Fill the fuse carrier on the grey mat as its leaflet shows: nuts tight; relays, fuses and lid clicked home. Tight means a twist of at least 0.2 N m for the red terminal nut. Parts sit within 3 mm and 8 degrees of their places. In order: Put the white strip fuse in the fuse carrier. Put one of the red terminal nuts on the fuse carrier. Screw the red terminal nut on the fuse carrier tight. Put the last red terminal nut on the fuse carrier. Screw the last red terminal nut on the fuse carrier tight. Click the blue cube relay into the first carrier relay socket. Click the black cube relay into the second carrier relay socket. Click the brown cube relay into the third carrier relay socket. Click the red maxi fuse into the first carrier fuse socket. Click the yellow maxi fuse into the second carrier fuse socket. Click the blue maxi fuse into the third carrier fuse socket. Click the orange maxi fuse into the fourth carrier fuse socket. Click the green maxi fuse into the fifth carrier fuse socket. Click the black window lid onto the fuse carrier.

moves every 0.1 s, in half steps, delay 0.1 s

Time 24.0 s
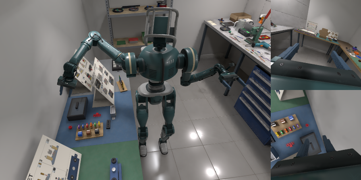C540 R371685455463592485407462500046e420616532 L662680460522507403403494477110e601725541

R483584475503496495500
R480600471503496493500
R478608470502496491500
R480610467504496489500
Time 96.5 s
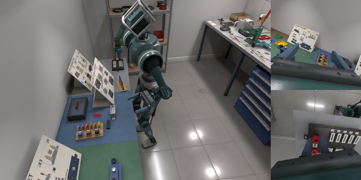C540 R440742684501600500539499408029e475621681 L486680424409507458458494591110e552725501

R502500500500504500500
hold
hold
hold
R500500500500454500500
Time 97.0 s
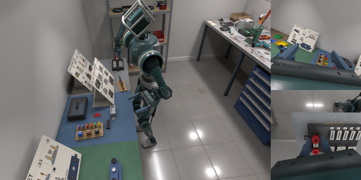C540 R440742684501600500535499406033e475620681 L486680424409507458458494591110e552725501

R500500500500408500500
R500500500500388500500
R500500502502388500500e520512508
R500500500502388500500
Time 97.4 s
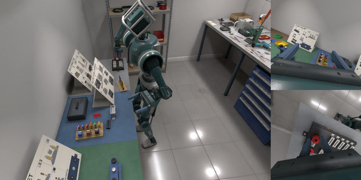C540 R440742684501600499577499436033e477622682 L486680424409507458458494591110e552725501

R500500500500388500500
R500500500500388500500
R500500500500386500500e514510504
R500500500500386498500
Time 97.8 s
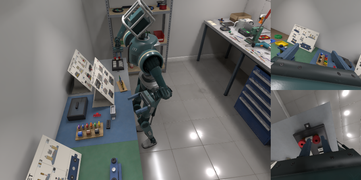C540 R440742684501600500599499512033e480623683 L486680424409507458458494591110e552725501

R500500500500388500500
R500500500500388500500
R500500500500388500500e514510504
R500500500500388500500
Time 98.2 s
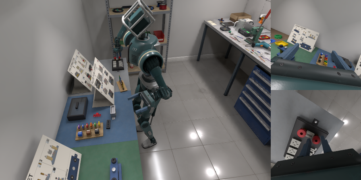C540 R440742684501600500558500581033e483625684 L486680424409507458458494591110e552725501

R500500500500386500500
R502500500500386500500
R500500500500388500500
R500500500500388500500e508506502
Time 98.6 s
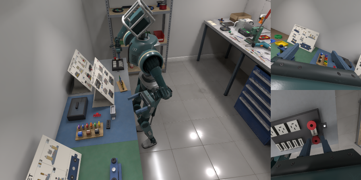C540 R440742684501600500480500598033e485627684 L486680424409507458458494591110e552725501

R500500500500386500500
R500500500500386500500
R500500500500388500500e510508502
R500500500500388500500
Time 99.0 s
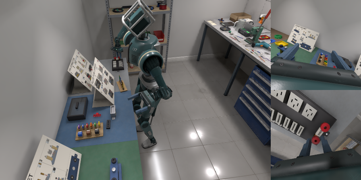C540 R440742684501600500415501552033e486628685 L486680424409507458458494591110e552725501

R500500500500388500500
R500500500500386500500
R500500500500386500500e506506502
R500500500500388500500
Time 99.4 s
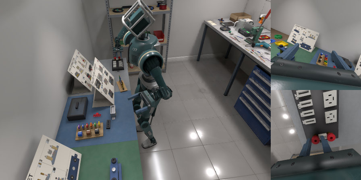C540 R440742684501600500404501473033e487629685 L486680424409507458458494591110e552726501

R500500502500388500500
R500500500500388500500e506506502
R500500500500394500500
R500500500500432500500
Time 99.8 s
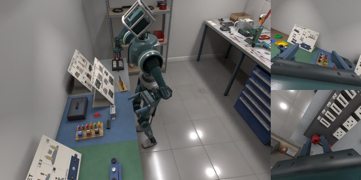C540 R440742684501600500453500412033e489630685 L486680424409507458458494591110e552725501

hold
hold
R500500500500500500485
hold
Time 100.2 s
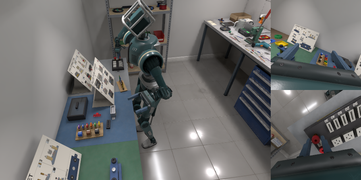C540 R440742684501600500482500402033e489630686 L486680424409507458458494591110e552725501

hold
hold
hold
hold
R500500500500546500500
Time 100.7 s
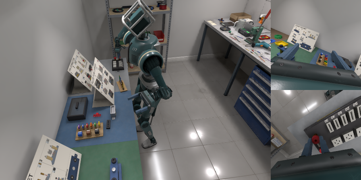C540 R440742684501600500482500402025e489630686 L486680424409507458458494591110e552725501

R500500500500592500500e498500500
R500500500500610500500
R500500498500612500500
R500500498500614500500e494498498
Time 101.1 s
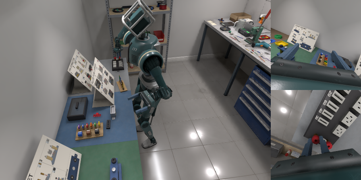C540 R440742684501600500428500430025e489630686 L486680424409507458458494591110e552725501

R500500498500614500500
R500500498500612500500
R500500498500612500500e494498500
R498500498500612500500
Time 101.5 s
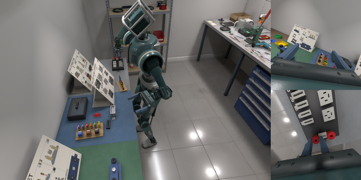C540 R440742684501600500400501505025e487628685 L486680424409507458458494591110e552726501

R498500498500614500500
R498500498500614500500
R498500498500614500500e496500500
R498500498500612500500
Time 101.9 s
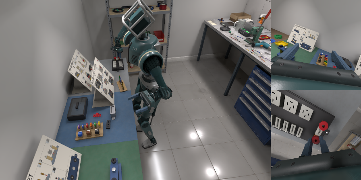C540 R440742684501600500436501577025e486627685 L486680424409507458458494591110e552725501

R498500498500612502500
R496500498500614502500
R496500500500614502500
R496500500500612502500
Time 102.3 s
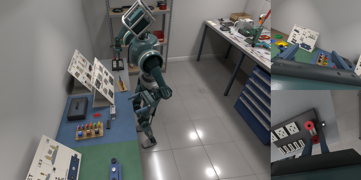C540 R440742684501600500513500599025e484626684 L486680424409507458458494591110e552725501

R496500500500612502500e494496498
R496500500500612502500
R496500500500614502500
R496500500500614502500e490492496
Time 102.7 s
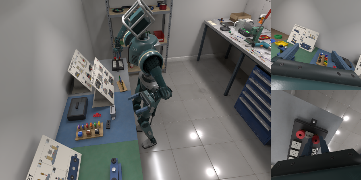C540 R440742684501600500581499558025e482625684 L486680424409507458458494591110e552725501

R498500500500612500500
R498500502500612500500e492496498
R498500502500612502500
R498500502500614500500
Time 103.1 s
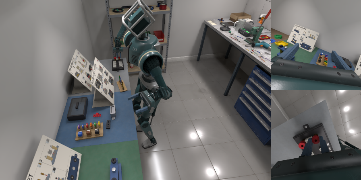C540 R440742684501600500598499480025e480624683 L486680424409507458458494591110e552725501

R498500502502614500500e484490494
R498500500502614500500
R498500500500604500510
R498500500500566502509
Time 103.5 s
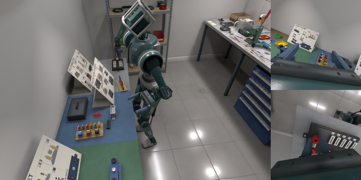C540 R440742684502600500552499415025e477622682 L486680424409507458458494591110e552726501

R500500500500526500500
hold
hold
hold
R500500500500454500500
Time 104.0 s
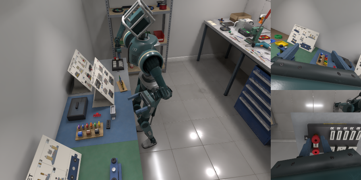C540 R440742684501600500534499406034e475621681 L486680424409507458458494591110e552726501

R500500500500408500500e516508506
R500500500500388500500
R502500500500388500500
R500500500500388500500e518510506
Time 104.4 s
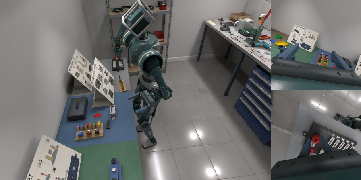C540 R440742684501600500577499436034e478622682 L486680424409507458458494591110e552725501

R500500500500388500500
R500500500500386500500
R502500500500386500500
R500500500500388500500e514510504
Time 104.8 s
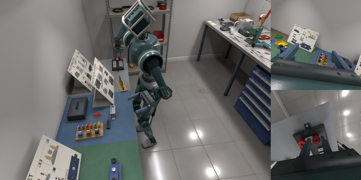C540 R440742684501600500599499512034e481624683 L486680424409507458458494591110e552725501

R500500500500388500500
R500500500500386500500
R500500502500386500500
R500500500500388500500
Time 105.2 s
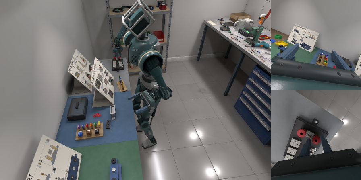C540 R440742684501600500558499581034e483626684 L486680424409507458458494591110e552726501

R500500500500388500500e512508504
R500500500500386500500
R500500500500386500500
R500500500500388500500
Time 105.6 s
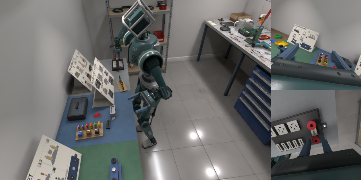C540 R440742684501600500480500598034e485627685 L486680424409507458458494591110e552725501

R500500500500388500500e510508502
R500500500500388500500
R500500500500386500500
R500500500500386500500
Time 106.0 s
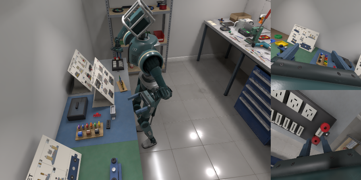C540 R440742684501600500415501553034e486628685 L486680424409507458458494591110e552726501

R500500500500388500500e508508502
R500500500500388500500
R500500500500388500500
R502500500500386498500
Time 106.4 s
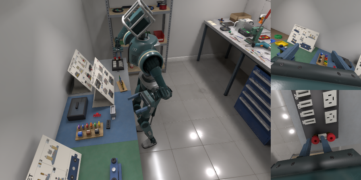C540 R440742684500600500404500474034e488629685 L486680424409507458458494591110e552726501

R500500500500386498500e506508502
R500500500500386500500
R500500500500396500500
R500500500500432500500
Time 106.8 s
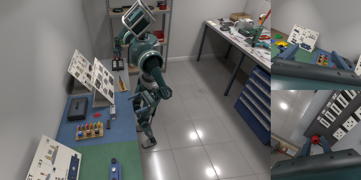C540 R440742684501600500454500411034e489630686 L486680424409507458458494591110e552726501

hold
hold
R500500500500500500485
hold
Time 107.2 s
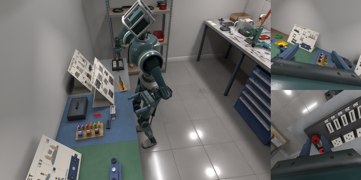C540 R440742684501600500482500402034e489630686 L486680424409507458458494591110e552726501

hold
hold
hold
R500500500500502500494
hold
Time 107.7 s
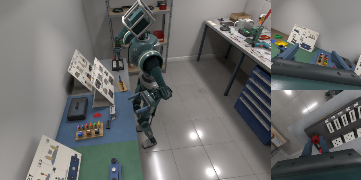C540 R440742684501600500483500402025e489630686 L486680424409507458458494591110e552726501

R500500500500500500500
hold
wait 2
R500500500500546500500
R500500500500592500500e498498500
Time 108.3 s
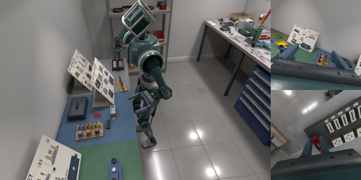C540 R440742684501600500479500402025e489630686 L486680424409507458458494591110e552726501

R500500500500612500500
R500500500500612500500e498500500
R500500500500612500500
R498500498500612500500
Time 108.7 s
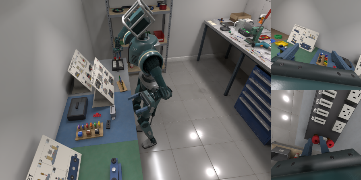C540 R440742684501600500416501446025e488630685 L486680424409507458458494591110e552725501

R498500498500612500500e496496500
R498500498500614500500
R498500500500614500500
R498500500500612500500e496496498
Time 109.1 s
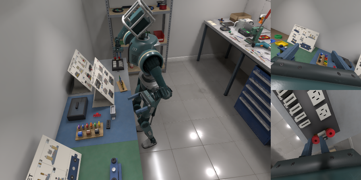C540 R440742684501600500403501526025e487629685 L486680424409507458458494591110e552725501

R498500500500612500500
R498500498500612500500
R498500500500614500500e494496500
R498500500500614500500
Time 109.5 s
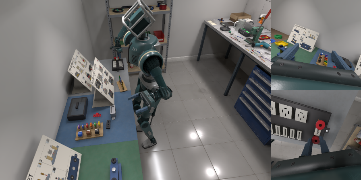C540 R440742684501600500452501588025e485628685 L486680424409507458458494591110e552726501

R498500500500614500500
R498500500500612500500e494496498
R498500500500612500500
R498500500500612500500
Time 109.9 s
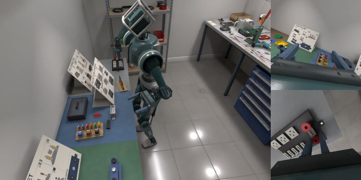C540 R440742684501600500532500595025e484627684 L486680424409507458458494591110e552725501

R498500500500614500500e490494498
R498500500500608500500
R498500500500582500500
R498500500500554500500
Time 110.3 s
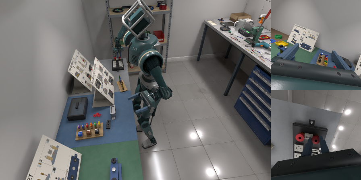C540 R440742684501600500589499545025e482625684 L486680424409507458458494591110e552725501

R498500500500542500500
R498500500500538500500e500500500
R498500500500536500500
R498500500500542500500
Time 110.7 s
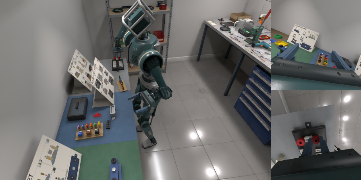C540 R440742684501600500599499515025e481624684 L486680424409507458458494591110e552725501

R498500500500568500500
R498500500500594500500e490494496
R498500500500608500500
R498500500500608500500e488494496
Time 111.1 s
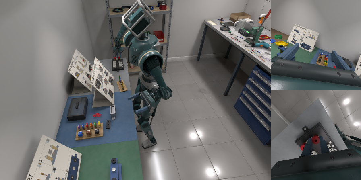C540 R440742684501600500592499462025e479624683 L486680424409507458458494591110e552725501

R500500500500486500500
hold
hold
hold
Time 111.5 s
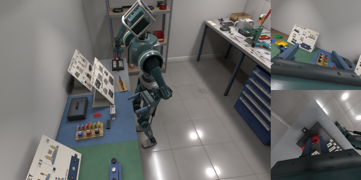C540 R440742684501600500591499458024e479623683 L486680424409507458458494591110e552726501

hold
R500500502500508500490
R500500502500516500500
R500500502500518500500
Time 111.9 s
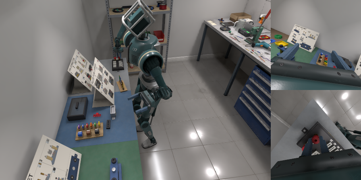C540 R440742684501600500589499455024e479623683 L486680424409507458458494591110e552726501

R500500502500518500500
R500500502500514500500
R500500502500510500500
hold
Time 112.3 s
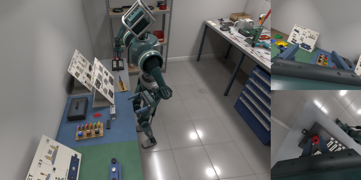C540 R440742684501600499584499446024e478623683 L486680424409507458458494591110e552726501

hold
hold
R500500502500512500500
R500500502500524500500
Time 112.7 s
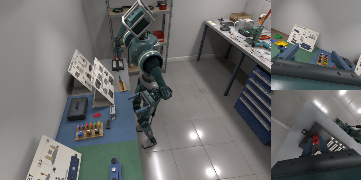C540 R440742684501600499583499445024e478623683 L486680424409507458458494591110e552726501

R500500502500528500500
R500500502500528500500
R500500500502522500500
R500500500502516500500
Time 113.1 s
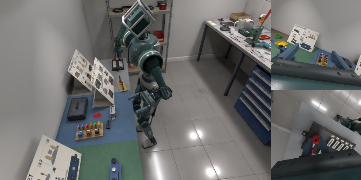C540 R440742684501600499572499431024e478622682 L486680424409507458458494591110e552726501

hold
hold
hold
R500500500500504500512
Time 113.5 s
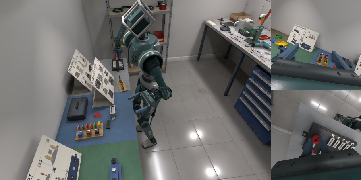C540 R440742684501600500570499428024e477622682 L486680424409507458458494591110e552726501

hold
hold
hold
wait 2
R500480500
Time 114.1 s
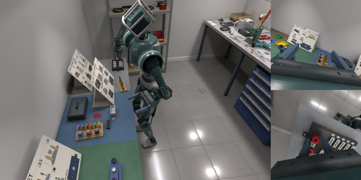C540 R440742684501600500569499427036e477622682 L486680424409507458458494591110e552726501

R498460502500498500510
R490450502500494502500e534478491
R480452502502486504500
R460444505506470506500
